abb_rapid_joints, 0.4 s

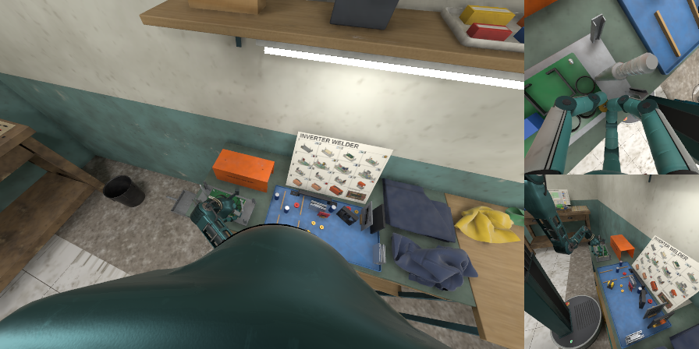R joints -54 4 90 -40 -77 -150, 354 184 43, 8 -43 -90, -95 -30 6, 5, tips 0 -17 151, 1 0 144, -12 7 150. Torso joints 791. Base. Camera 98 12 852, 53 10 -84, 19 -98 0
MoveAbsJ [-54.2,4.2,90.5,-39.9,-77.2,-150.4], vmax, fine, tool0;
g_MoveTo 4.7;
Set_thumb [0.0,-17.3,151.4];
Set_index [0.7,0.4,143.8];
Set_middle [-12.0,6.9,150.2];
Set_torso [791.2];
Set_base [0.0,0.0,0.0];

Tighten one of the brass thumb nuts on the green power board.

MoveAbsJ [-51.1,15.3,75.7,-43.4,-94.3,-125.4], vmax, fine, tool0;
g_MoveTo 0.0;
Set_thumb [0.0,-16.1,150.8];
Set_index [-0.4,-0.1,144.2];
Set_middle [-10.0,6.0,149.0];
Set_base [-0.1,0.0,0.0];
